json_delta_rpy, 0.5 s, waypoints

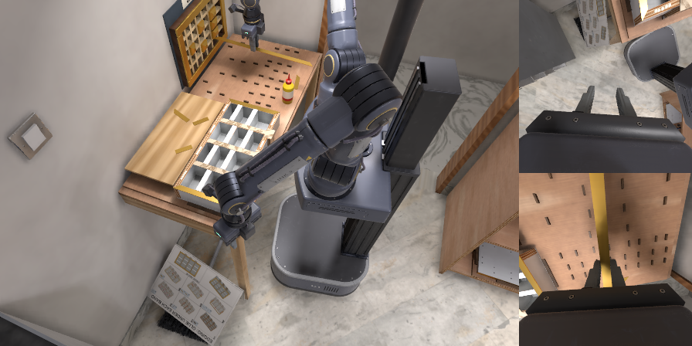R 412 -429 1003, -2 -8 -100, -25 -96 9, 17. L 279 424 1052, 0 -1 -100, -58 -81 1, 40. Base. Camera 151 770 1879, 12 -55 -83, -98 -19 -2

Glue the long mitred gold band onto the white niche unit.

{"right": {"position": {"x": -1.0, "y": 0.7, "z": 0.3}, "rotation": {"roll": 0.0, "pitch": 0.1, "yaw": -9.4}, "grip": 0.11}, "left": {"position": {"x": -0.2, "y": -0.1, "z": 0.1}}, "base": {"forward": -0.1, "left": 0.0, "turn_left": 0.0}}
